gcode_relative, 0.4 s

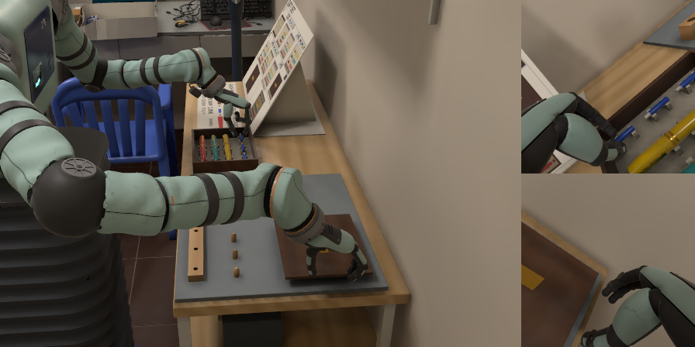R 579 -330 55, 0 17 -99, 99 -14 -2, 49, tips 13 8 105, 20 70 105, 5 71 106. L 466 271 33, 6 -17 -98, -100 1 -7, 4, tips 14 -28 105, 13 -51 105, 6 -37 54. Base. Camera 392 -1082 661, 8 87 -48, 100 -9 0

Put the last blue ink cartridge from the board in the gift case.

T1 G91 G1 X0.0 Y0.0 Z0.0 A0.0 B0.0 C0.0 S49.5
T2 G91 G1 X0.4 Y-0.2 Z28.6 A0.0 B0.0 C0.0 S4.1
T2 M100 (thumb) -1.2 -0.1 0.0
T2 M100 (index) 0.1 1.3 -0.1
T2 M100 (middle) 0.0 0.4 4.3
